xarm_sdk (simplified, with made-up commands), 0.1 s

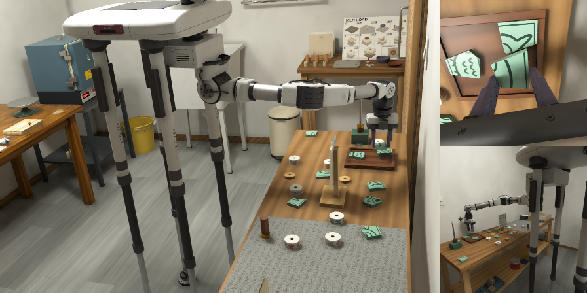R 777 307 76, -1 -1 -100, 95 31 -1, 45. Base. Camera 1110 -1451 877, -47 78 -40, 87 48 -10
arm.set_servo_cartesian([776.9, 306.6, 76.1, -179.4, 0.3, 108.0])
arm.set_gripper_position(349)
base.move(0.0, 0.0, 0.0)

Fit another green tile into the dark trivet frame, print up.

arm.set_servo_cartesian([793.8, 306.2, 57.0, -179.9, 0.4, 105.5])
arm.set_gripper_position(272)
base.move(-0.1, 0.0, 0.0)
